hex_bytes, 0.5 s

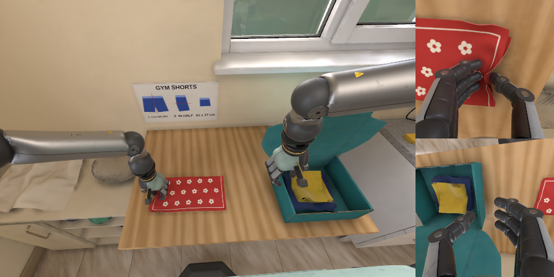R 251 495 281, 17 99 1, -98 17 -6, 33, tips 0 -26 145, 23 25 147, 0 25 147, -23 25 147. L -213 702 312, 2 100 0, -100 2 -5, 12, tips 0 17 145, 23 -13 147, 0 -13 147, -23 -14 147. Base. Camera 720, 0 75 66, 100 0 0

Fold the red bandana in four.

800800800800800800BC18008008008008008008008008008008008008017FB7FD8137FC7FCFFF8007C87F680085980280085680480084E803800800800
